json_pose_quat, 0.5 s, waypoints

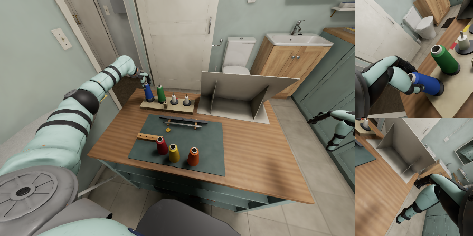R 488 -291 233, 0 0 -100, 99 15 0, 81, tips 13 -10 103, 18 89 104, 3 90 105. L 678 468 140, 0 0 -100, -100 4 0, 30, tips 13 -17 104, 17 -59 105, 4 -60 105. Base. Camera 143 31 558, 61 27 -74, 36 -93 -5
{"right": {"position": [0.488, -0.291, 0.233], "rotation": [0.001, 0.650, 0.760, 0.001], "gripper": 0.081, "thumb": [0.013, -0.010, 0.103], "index": [0.018, 0.089, 0.104], "middle": [0.003, 0.090, 0.105]}, "left": {"position": [0.678, 0.468, 0.140], "rotation": [0.000, 0.692, -0.722, 0.001], "gripper": 0.030, "thumb": [0.013, -0.017, 0.104], "index": [0.017, -0.059, 0.105], "middle": [0.004, -0.060, 0.105]}, "base": [0.000, 0.000, 0.000]}

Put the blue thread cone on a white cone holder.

{"left": {"position": [0.678, 0.467, 0.127], "gripper": 0.015, "thumb": [0.014, -0.030, 0.102], "index": [0.017, -0.050, 0.103], "middle": [0.004, -0.054, 0.103]}}
